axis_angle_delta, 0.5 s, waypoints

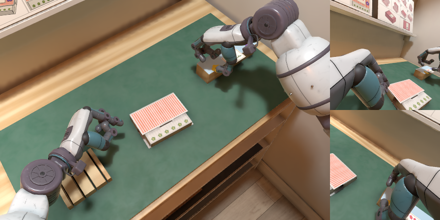R 693 -271 899, 0 14 -99, 98 20 3, 23, tips 24 28 133, 25 89 135, 9 54 93. L 701 65 894, -9 -78 -62, -91 32 -27, 0, tips 30 -54 100, 26 -60 154, 9 -54 93. Base. Camera 301 190 1579, 44 -31 -84, -61 -79 -2

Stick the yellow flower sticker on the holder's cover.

right position: 0.4 -3.3 -2.0; rotation: 0.09 0.01 1.00 5.4; gripper: 2.3; thumb: 0.0 0.1 0.0; index: 0.0 -0.1 0.0; middle: 0.0 0.0 0.1
left position: -0.1 0.0 -0.1; thumb: 0.0 -0.1 0.0; index: 0.0 -0.1 0.0; middle: 0.0 0.0 0.0
base: 0.0 0.0 0.0
